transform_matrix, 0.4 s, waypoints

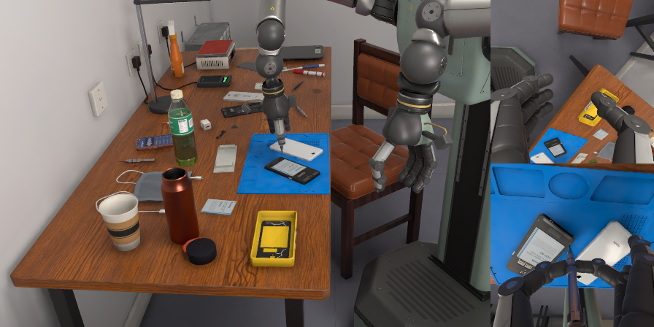R 444 -239 65, -9 4 -100, -41 -91 0, 5, tips 0 -13 129, 23 81 144, 0 10 131, -23 81 144. L 472 291 216, 18 1 -98, 98 -2 18, 52, tips 0 36 145, 23 -34 146, 0 -34 146, -23 -34 146. Base. Camera 1056 971 770, -33 -80 -49, -90 42 -8
right matrix: 0.906 -0.415 -0.089 0.444 -0.413 -0.910 0.038 -0.239 -0.097 0.002 -0.995 0.065; gripper: 0.005; thumb: 0.000 -0.013 0.129; index: 0.023 0.081 0.144; middle: 0.000 0.010 0.131; ring: -0.023 0.081 0.144
left matrix: 0.014 0.983 0.182 0.472 1.000 -0.015 0.005 0.291 0.008 0.182 -0.983 0.216; gripper: 0.052; thumb: 0.000 0.036 0.145; index: 0.023 -0.034 0.146; middle: 0.000 -0.034 0.146; ring: -0.023 -0.034 0.146
base: 0.000 0.000 0.000

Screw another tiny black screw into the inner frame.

right matrix: 0.852 0.516 -0.087 0.446 0.514 -0.856 -0.045 -0.240 -0.098 -0.006 -0.995 0.066; gripper: 0.000; thumb: 0.000 0.009 0.112; index: 0.023 0.082 0.144; middle: 0.000 -0.023 0.098; ring: -0.023 0.082 0.144
left matrix: 0.014 0.983 0.182 0.472 1.000 -0.015 0.004 0.291 0.007 0.182 -0.983 0.216; middle: 0.000 -0.034 0.147; ring: -0.023 -0.034 0.147
